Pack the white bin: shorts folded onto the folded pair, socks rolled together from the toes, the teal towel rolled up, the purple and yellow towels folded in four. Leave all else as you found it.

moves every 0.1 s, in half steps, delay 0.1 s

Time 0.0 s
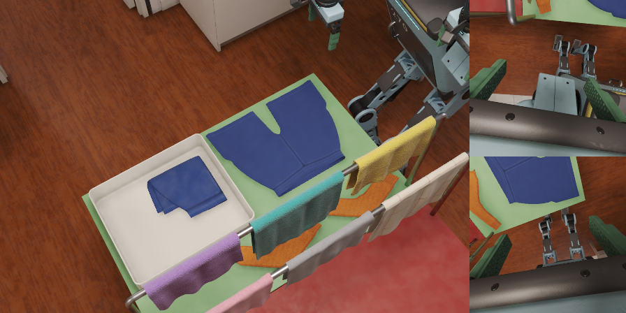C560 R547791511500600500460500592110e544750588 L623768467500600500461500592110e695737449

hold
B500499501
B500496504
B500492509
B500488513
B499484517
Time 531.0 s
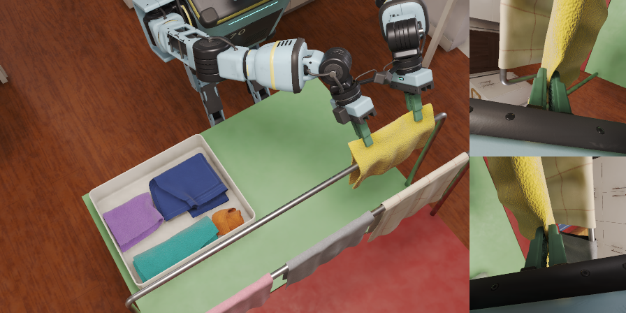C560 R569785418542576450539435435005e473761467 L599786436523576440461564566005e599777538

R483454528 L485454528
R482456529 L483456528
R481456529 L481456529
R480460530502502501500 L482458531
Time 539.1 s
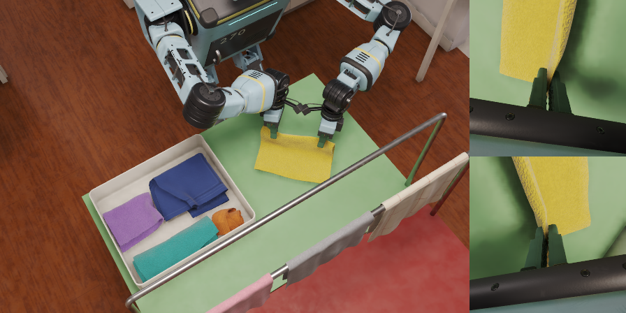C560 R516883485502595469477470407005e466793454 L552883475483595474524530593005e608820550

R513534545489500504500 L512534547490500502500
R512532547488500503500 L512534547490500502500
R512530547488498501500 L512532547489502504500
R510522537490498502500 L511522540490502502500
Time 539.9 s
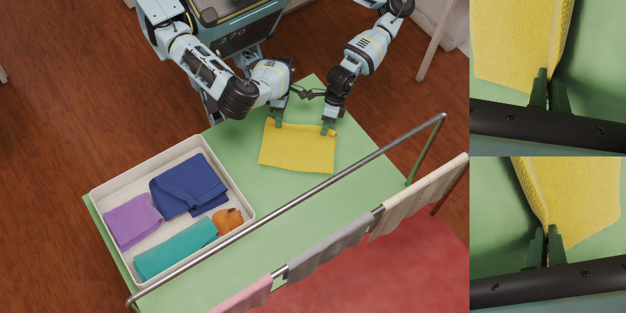C560 R521894502500590457478458412005e487805468 L556894492480590462523542588005e615826571

hold
R502502505493500501490 L500502504495500502490
R506502511488500503511e522518523 L500504509488500503511
R507500514488500503500e522518523 L503500512488500503500
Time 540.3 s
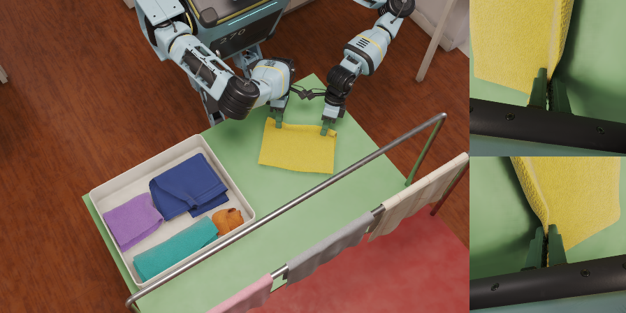C560 R521894502499590455478456413005e488805469 L556894493479590461522543587005e615826572

R504496515490500502520 L503496512489500504520
R503494512493500501500 L503494512
R504494515497500501505 L503496517500500500505
R504494520502500501500 L504496520503500499500
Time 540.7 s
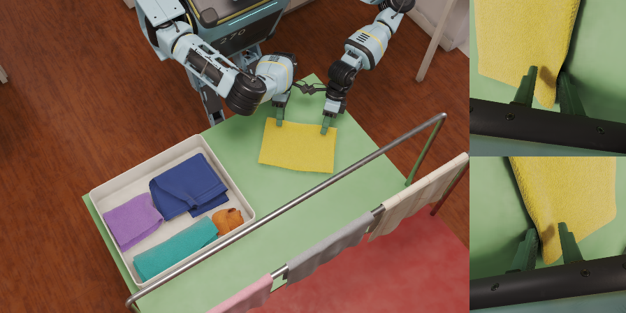C560 R522894506498586449479450416030e492807473 L557894495477586454521550584030e617827578

R505496522504500500500 L507496523
R507498527507500499500 L507496527505500498500
R507498529508500497500 L507496529510500498500e507482510
R507488527508500497500 L506488525510500498500e506478505
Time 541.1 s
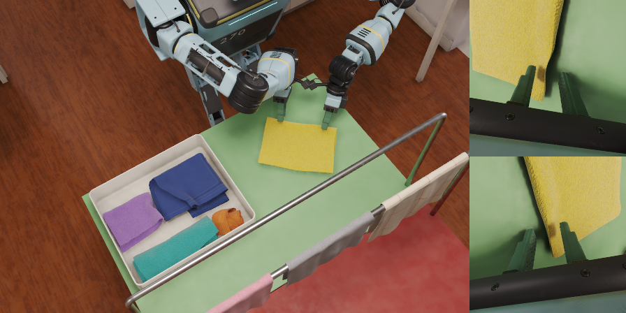C560 R523893511498587452478452415034e494808475 L558893500478587457522548585034e618826582

R507482523508500497500 L506482520508500497500
R503488512 L502488514
R501496503502500501500
L500498500502500501500
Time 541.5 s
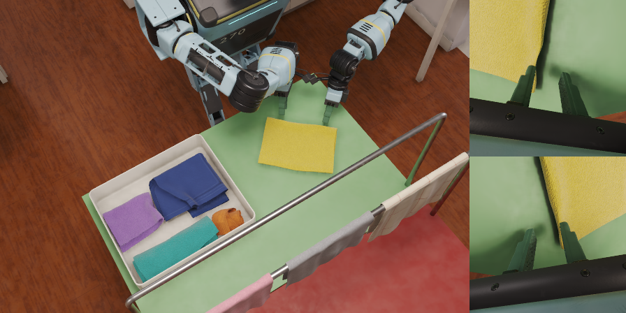C560 R524890515500590456477457413034e494807476 L559890505480590461522543588034e619822583

hold
hold
R497488492503492499500 L499490497502494501503
R493476481506486496506 L499478493504486500506
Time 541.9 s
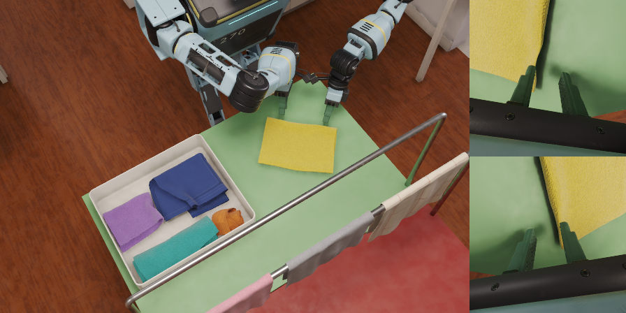C560 R524890515499590456478457412034e494807476 L559890505479590462522542588034e619822583

R491466467511480496500 L496466489508480501500
R489462456512472497507 L493460486512476503504
R493460447512470497500 L490460484513472501500
R496466446512470497503 L485464485513472501503
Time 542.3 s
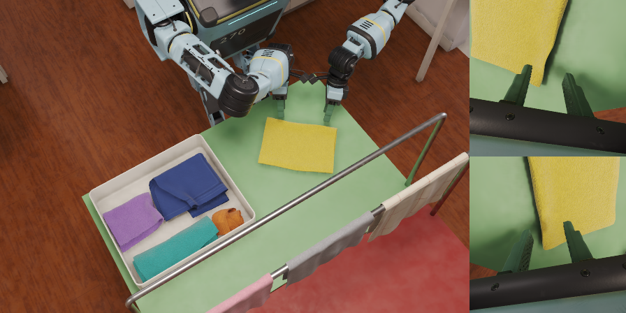C560 R523883509508592463491464407044e485800466 L559883503483592465509537593044e619820579

R498474451512470497500 L486474487511472505500
R501482459513470499503 L488482488508470506503
R502486461513468501500e442472474 L487486490508470506500
R503486460511468500500 L484486491508470506500
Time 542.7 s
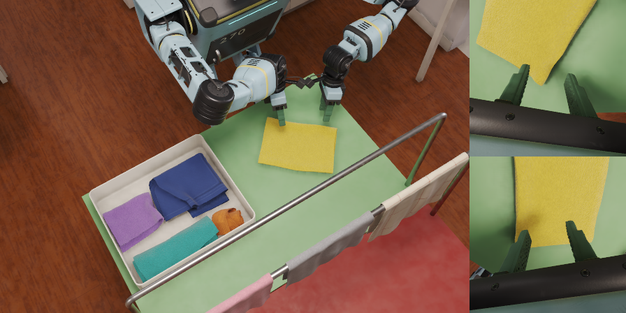C560 R522877497518595474513472405050e469792455 L556877500488594470487529595050e617820571

R504488456510470502500 L484488491508470506500
R505490454512470503505 L483488488506470505505e489498471
R505490454513468501500 L481488489506470507500e489498471
R506490457511468500503 L483490490507470508503
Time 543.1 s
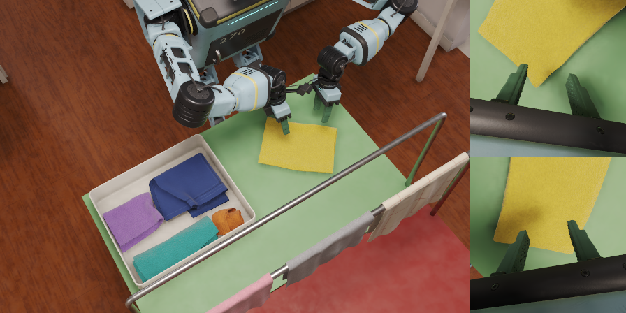C560 R523874488522597487536479409055e457787451 L552874498491596473464522591055e615820564

R506492461511468500500 L483492490508470506500
R509492465511468500500 L483492490508470506500
R509494469511468500500e482502496 L484496491507470508500
R511496476511468500504e488504497 L486498492506470507504
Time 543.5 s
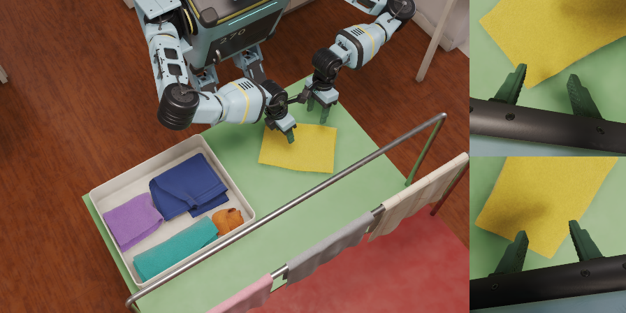C560 R525872478523597500557486419058e448786449 L548872496492597476443515581058e612821558

R511498481508468501500e498510499 L485500493504468506500
R513500482507466503500e504510500 L484500493503468508500
R514504484505466504500e511514500 L483502494501468507500
R513506486505466504505 L484506497502468505505
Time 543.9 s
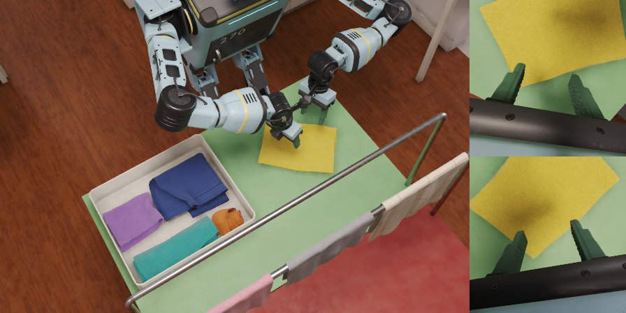C560 R527871473520597511576492435062e447787448 L545871494492597478424508565062e609823554

R514504489505468504500 L483506499502468505500
R515506491505468504500 L482508501501468507500
R518510495505466504500 L484508502499468506500
R518510499505468504503 L486510502499470506503
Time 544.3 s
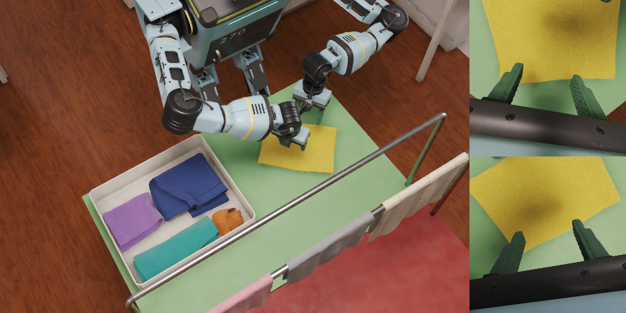C560 R530873470513597519590496456067e451792449 L541873494493597477410504544067e606827552

R514510502505474504500 L488510501500476504500
R510508502504482502500e522506505 L492510503501482503500
R505506502 L495506502501490503500e497500497
R502500501500498500500
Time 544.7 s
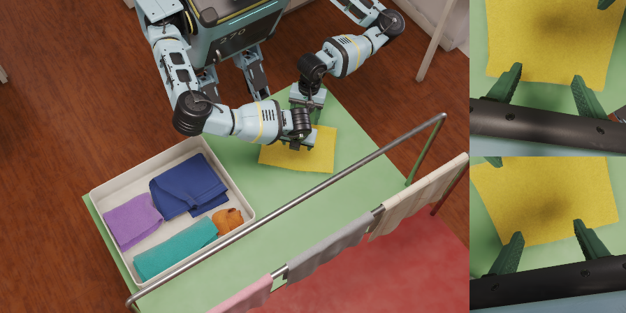C560 R534875471506597524597500475070e457796450 L539875494494597476403501526070e604831551

R500498500
hold
R500502500
R502508501498498499500 L497508501501498498500
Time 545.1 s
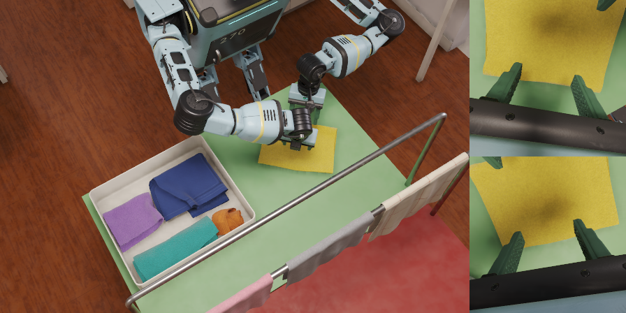C560 R534875471506597524597500476070e457796450 L538875494494597476403500525070e604830551

R504518502498496499500 L495518502501496498500
R506530501497492501500 L492530503502494501500
R506540501497490501500 L491538505502490501500
R505542502497490501500 L493542506503488499500
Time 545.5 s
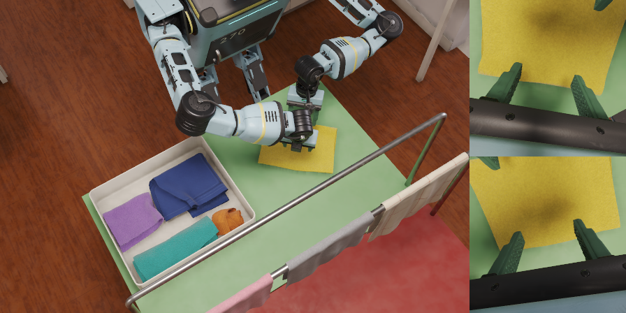C560 R534879471505597523598500479070e459798451 L537879494495597477402500522070e603832551

R502542501497490501500 L497542503501490498500
R503542499 L499542502501494498500
R500542500500498500500 L499542502
R500534500e507516503 L497534501
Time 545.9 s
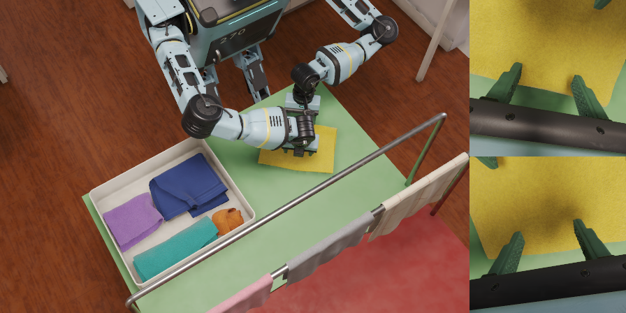C560 R535889472503598522599500485070e462804452 L536889495497598478401501515070e600838552

R500524500 L500524500
R500512500
L500502500
R500500500 L500500500
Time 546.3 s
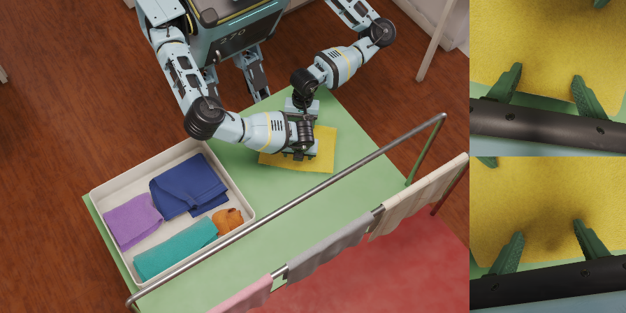C560 R535894471503598522599500486070e463807453 L536894495497598478401501514070e600840553

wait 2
R500502500 L500502500
R499506502 L500504500
R501508503 L501504498
R501508503 L501504498
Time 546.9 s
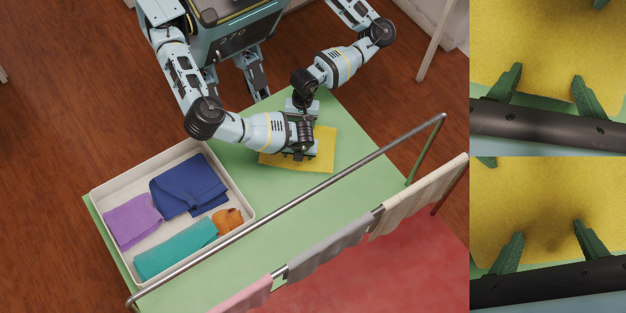C560 R535895472503598522599500486070e463807453 L536894495497598478401501514070e599840553

R501508503
R499508502
R499508502 L500504500
hold
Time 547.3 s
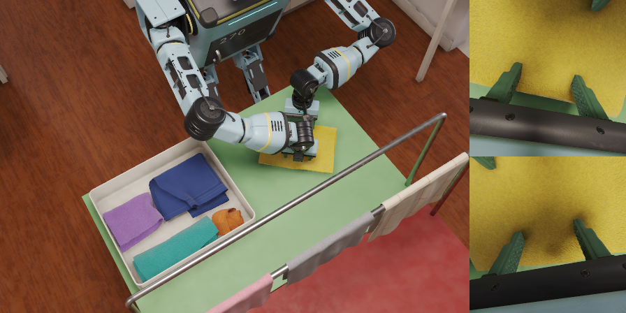C560 R535896472504598522599500485070e464808453 L536895495497598478401501515070e599841553

hold
hold
L501504498
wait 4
R499506502500500500490 L501504498500500500490
R499506502500500500490 L501504498500500500490
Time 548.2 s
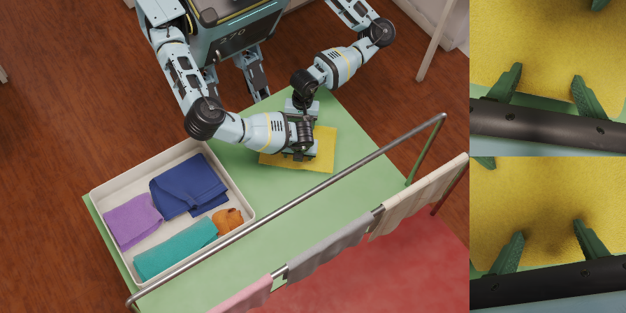C560 R535896472504598521599499485069e464808453 L536895495497598478401500515069e599841553

hold
R498506499501500503503 L500504500500500500503
R498506499501500503495 L500506500500500500495
R500506500500500500490
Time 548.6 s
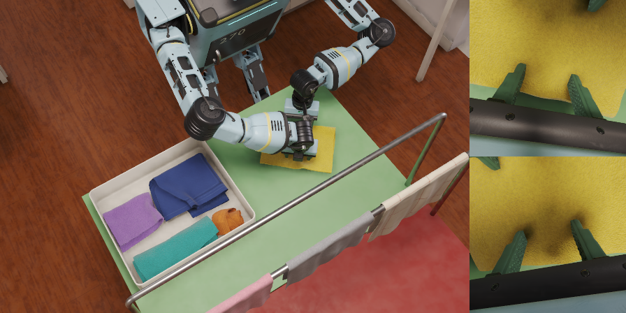C560 R535896472504598521599500485062e464808453 L536895495497597478401500515063e599841553

L501504498500500500490
R498508499501500503504
R498508499501500503496 L502506501500500500496
hold
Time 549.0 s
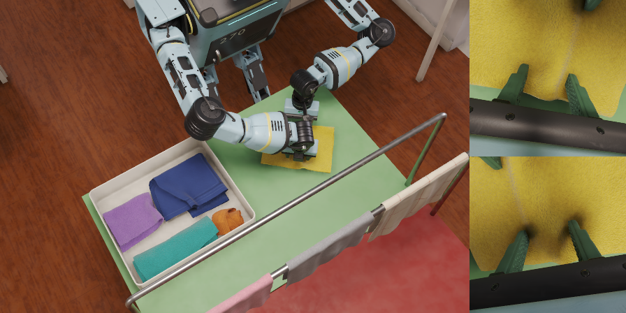C560 R536896472504598522599500485056e464808453 L536895495497597478401500515050e599841553

hold
R497506501
R497506501500500500490 L502504501501500498491
R497508501500500500490
R498508499501500503504 L500506500500500500503
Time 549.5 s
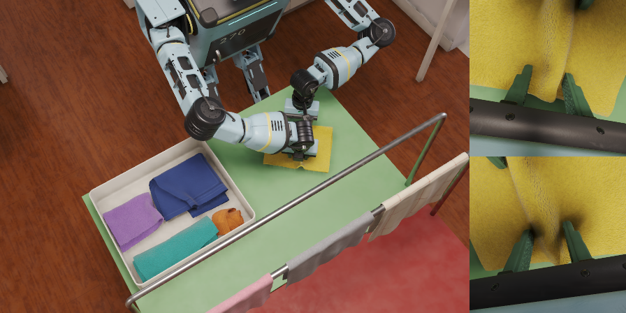C560 R536896472504598522599499485040e464808453 L536895495497597477401500515041e599841553

hold
R498506499500500500490 L501506498502500501494
R498508499500500500490 L500506500503500499490
R498508499500500500490 L502504501
